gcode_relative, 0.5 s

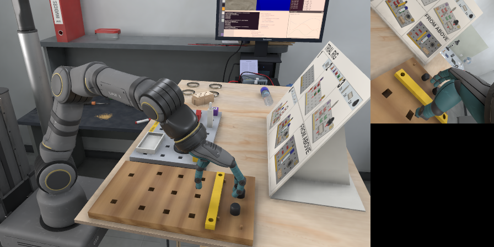R 526 -98 49, 0 0 -100, 100 0 0, 62, tips 13 1 105, 18 76 105, 3 76 105. Base. Camera 576 -590 438, -21 87 -44, 97 23 -1

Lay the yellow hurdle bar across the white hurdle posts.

G91 G1 X0.1 Y0.1 Z-8.2 A0.0 B0.0 C0.0 S32.7
M100 (thumb) 0.1 14.0 0.1
M100 (index) 0.0 -12.1 0.0
M100 (middle) 0.0 -12.2 0.0
